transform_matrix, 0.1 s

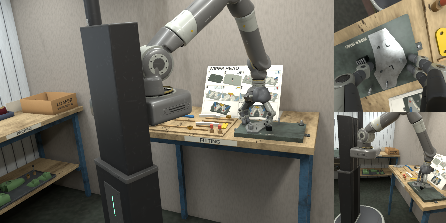R 605 -40 45, -2 2 -100, 2 100 2, 89, tips 0 -57 176, 30 55 178, 0 56 178, -30 125 157. Base. Camera -561 -864 523, 59 76 -27, 77 -63 -9
matrix: -1.000 0.023 -0.016 0.605 0.022 1.000 0.020 -0.040 0.016 0.020 -1.000 0.045; gripper: 0.089; thumb: 0.000 -0.057 0.176; index: 0.030 0.055 0.178; middle: 0.000 0.056 0.178; ring: -0.030 0.125 0.157
base: 0.000 0.000 0.000

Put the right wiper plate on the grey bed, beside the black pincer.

matrix: -0.999 0.031 -0.016 0.604 0.031 0.999 0.020 -0.039 0.016 0.020 -1.000 0.058; gripper: 0.092; thumb: 0.000 -0.059 0.176; index: 0.030 0.057 0.178; middle: 0.000 0.057 0.178
